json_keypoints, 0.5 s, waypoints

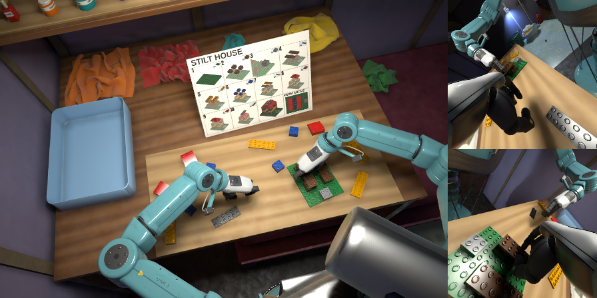R 493 -68 835, 0 0 -100, -24 97 0, 8, tips 18 30 107, 18 61 108, 6 45 63. L 460 158 849, 1 -1 -100, -2 100 -1, 13, tips 17 -27 107, 17 -67 107, 6 -43 74. Base. Camera 114 217 1851, 46 -4 -89, -20 -98 -7
{"right": {"points": [492.4, -68.5, 955.1, 495.9, -82.1, 835.1, 489.3, -54.7, 835.1], "thumb": [17.9, 29.9, 106.5], "index": [17.9, 61.4, 108.4], "middle": [6.4, 44.9, 63.3]}, "left": {"points": [458.6, 158.4, 969.2, 459.6, 174.2, 849.1, 460.2, 140.8, 849.3], "thumb": [16.9, -26.7, 106.6], "index": [17.3, -66.9, 107.4], "middle": [6.1, -43.4, 74.1]}, "base": [0.0, 0.0, 0.000]}

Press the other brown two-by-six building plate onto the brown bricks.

{"right": {"points": [493.5, -68.6, 951.5, 496.3, -80.8, 831.4, 490.2, -56.0, 831.5], "thumb": [17.2, 30.6, 105.4], "index": [18.8, 57.8, 106.5], "middle": [6.4, 44.0, 65.5]}, "left": {"points": [438.1, 294.7, 974.6, 439.3, 311.9, 854.6, 437.3, 278.0, 854.5], "thumb": [16.8, -26.7, 106.6], "index": [17.5, -66.3, 107.3], "middle": [6.1, -43.8, 73.7]}, "base": [0.0, -0.1, 0.000]}
